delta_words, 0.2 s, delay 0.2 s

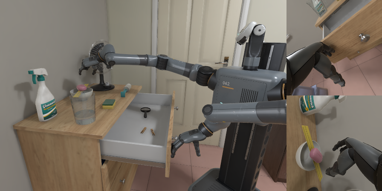R -378 214 1108, -41 76 51, -88 -17 -45, 46, tips 17 4 123, 27 89 125, 6 44 75, -13 41 66. L 192 494 644, -8 100 1, 99 8 -9, 96, tips 17 13 122, 29 -104 124, 6 -100 126, -18 -107 121. Camera 564, 0 32 95, 100 0 0

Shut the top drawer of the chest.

R right 6 up 1 near 1 tipaway 0t500501500i500500500m500500500r500500500 L left 98 down 8 away 24 tipaway 1 ccw 2 tipleft 7t500500500i500497499m500484495
